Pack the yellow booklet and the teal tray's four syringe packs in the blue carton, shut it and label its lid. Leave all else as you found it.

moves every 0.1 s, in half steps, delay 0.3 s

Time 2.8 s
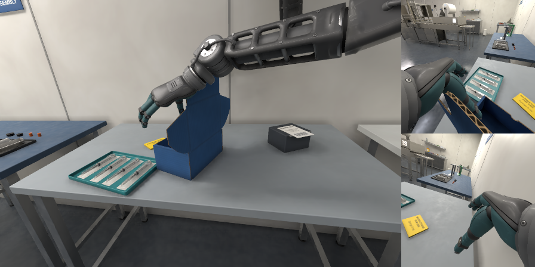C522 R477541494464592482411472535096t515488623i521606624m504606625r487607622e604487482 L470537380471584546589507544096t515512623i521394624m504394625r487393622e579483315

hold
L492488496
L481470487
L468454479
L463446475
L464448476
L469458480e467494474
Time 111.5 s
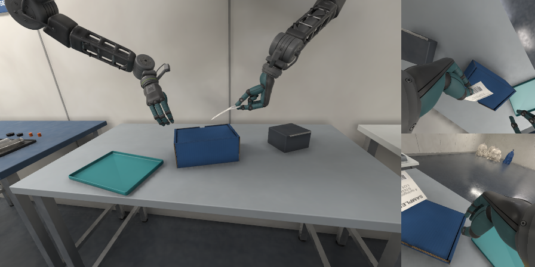C522 R469549412534594504510500401026t515526624i521568625m504567625r488568622e375456418 L528541411411543517458410508000t515460623i517450625m507455563r489457556e622454453

L450508516499476498500
L476504507499486498500
L492502503
hold
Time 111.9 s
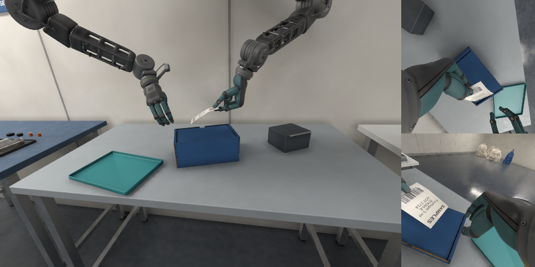C522 R469549412534594504510500401026t515526624i521568625m504567625r488568622e375456418 L511543415410542494458409497000t515460623i517450625m507455563r489457556e609460465

hold
R519504506499500506500 L504520502500502497500
R539508514498500511500e534530525 L508540504501502492500
R551510518499500513500 L512546506500500490500
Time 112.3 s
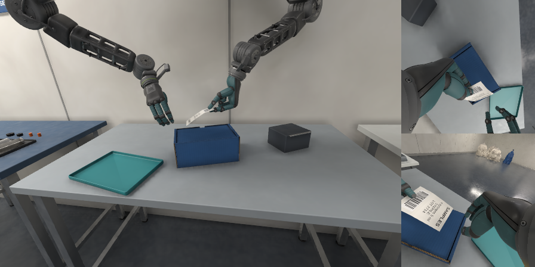C522 R469549412534594504510500401026t515526624i521568625m504567625r488568622e375456418 L509544416410543490458410496000t515460623i517450625m507455563r489457556e607461466

R549510514498500514500 L509544506500500490500
R548512516498500514500 L508540504500500490500
R549510517499498513500 L508534501500500490500
R549510514499498513500 L508530501501500492500e489512495
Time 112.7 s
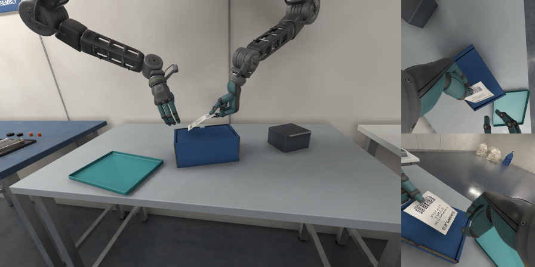C522 R477551415527596503510500401026t515526624i521568625m504567625r488568622e383463425 L511552417412547491453412496000t515460623i517450625m507455563r489457556e604463467

R548512513499500513500 L507526500501500492500e493512493
R542516512500500510500 L506516501e493508497
R537518511500500507500
R529522507
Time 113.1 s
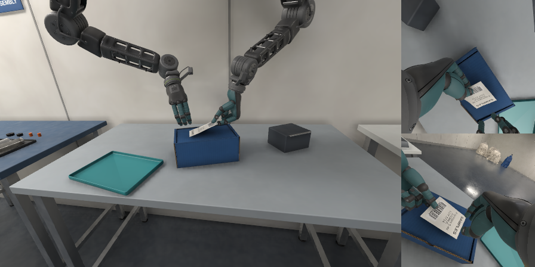C522 R487553418517599502511500401026t515526624i521568625m504567625r488568622e395469432 L513559417416553491447415495000t515460623i517450625m507455563r489457556e601466466

R525522504
R516522501
R510520500
R504518499
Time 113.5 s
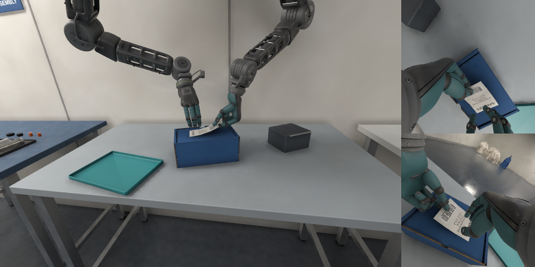C522 R495558420513599501511500401026t515526624i521568625m504567625r488568622e403473435 L513561417417555491446416495000t515460623i517450625m507455563r489457556e601466466

R500516500
R500514500
R500514500
hold
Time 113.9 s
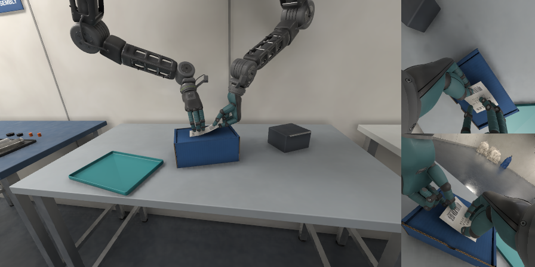C522 R497562420513599501511500401026t515526624i521567625m504567625r488568622e406475434 L513561417417555491446416495000t515460623i517450625m507455563r489457556e601466466

R498508501m500501501
hold
Ri500502501 L502498499
Lt502491497i502509496
